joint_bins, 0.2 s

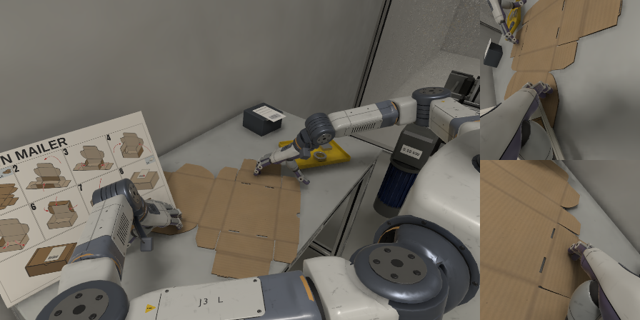R joints 78 53 -96 108 58 -53 40, 538 -183 13, -10 -5 -99, 90 43 -11, 96, tips 15 -36 106, 21 130 107, 6 124 112, -13 131 105, -30 124 84. L joints 77 55 -91 88 104 -51 -75, 588 264 15, 31 14 -94, 2 99 15, 96, tips 15 36 106, 23 -128 108, 4 -131 108, -13 -131 105, -31 -125 83. Torso joints 688. Base. Camera 41 519 675, 57 -58 -57, -68 -73 7

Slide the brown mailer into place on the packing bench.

133 130 131 132 134 122 126 255 128 128 128 128 128 128 128 129 128 128 128 128 128 128 128 130 129 129 130 128 125 130 255 128 128 128 128 128 128 128 128 128 128 128 128 128 128 128 128 128 128 128
